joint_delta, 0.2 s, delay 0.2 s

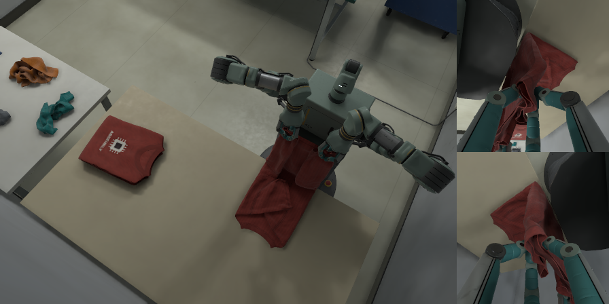R joints 133 32 -74 134 160 -104 18, 265 -80 326, 22 14 -97, -53 85 1, 2, tips 0 -8 145, 10 6 146, -7 1 144. L joints 138 33 -79 135 160 -99 15, 258 87 326, 22 -13 -97, 50 87 0, 3, tips 0 9 145, 10 -5 146, -8 -4 145. Torso joints 260. Base. Camera 958 76 1506, -38 -24 -90, -57 82 2

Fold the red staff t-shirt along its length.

R472498495523480521507501t500513493i480488486m517493489 L465500505525482515516499t500487493i481511487m517510489 T501 B500500500
